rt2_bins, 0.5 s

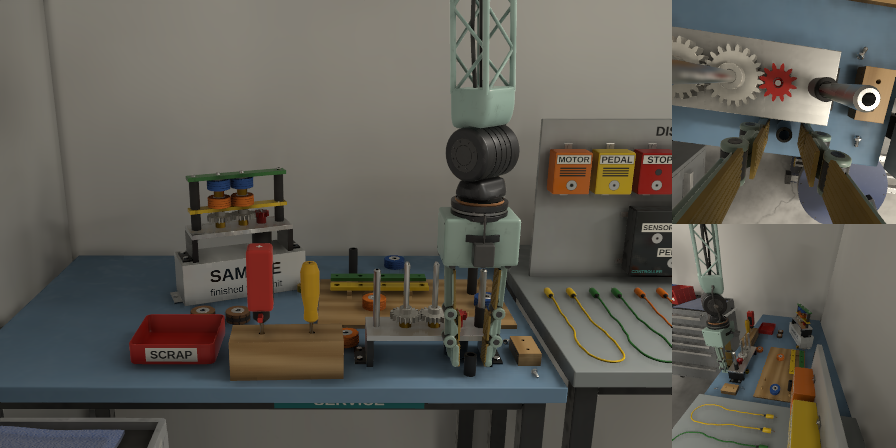R 598 112 17, 0 0 -100, -49 -87 0, 41. Camera -236 840 563, 84 -47 -29, -49 -87 0

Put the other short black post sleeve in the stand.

0 128 128 123 128 128 128 241
